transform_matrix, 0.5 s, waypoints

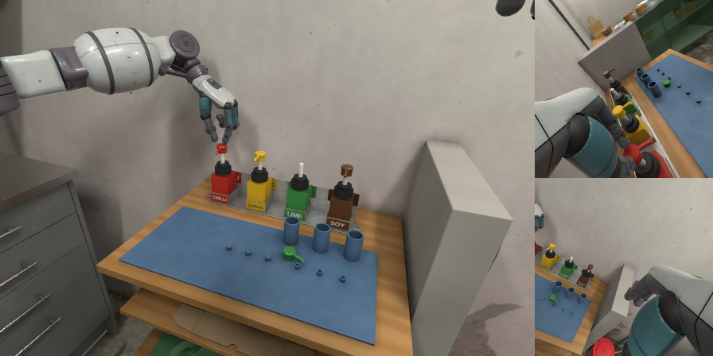R 520 -330 509, 0 0 -100, 100 0 0, 119, tips 21 -14 152, 30 130 154, 6 130 155. L 908 210 209, 0 -2 -100, -12 99 -2, 5, tips 21 -40 153, 24 -74 155, 9 -55 93. Camera 255 -270 472, 80 40 -44, 46 -89 2
right matrix: 0.000 1.000 0.000 0.520 1.000 0.000 0.000 -0.330 0.000 0.000 -1.000 0.509; gripper: 0.119; thumb: 0.021 -0.014 0.152; index: 0.030 0.130 0.154; middle: 0.006 0.130 0.155
left matrix: -0.993 -0.119 0.005 0.908 -0.119 0.993 -0.016 0.210 -0.003 -0.017 -1.000 0.209; gripper: 0.005; thumb: 0.021 -0.040 0.153; index: 0.024 -0.074 0.155; middle: 0.009 -0.055 0.093

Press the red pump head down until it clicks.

right matrix: 0.000 1.000 0.000 0.520 1.000 0.000 0.003 -0.330 0.003 0.000 -1.000 0.509
left matrix: -0.993 -0.119 0.004 0.908 -0.119 0.993 -0.016 0.209 -0.002 -0.016 -1.000 0.196; gripper: 0.000; thumb: 0.021 -0.047 0.153; index: 0.025 -0.067 0.155; middle: 0.009 -0.054 0.093
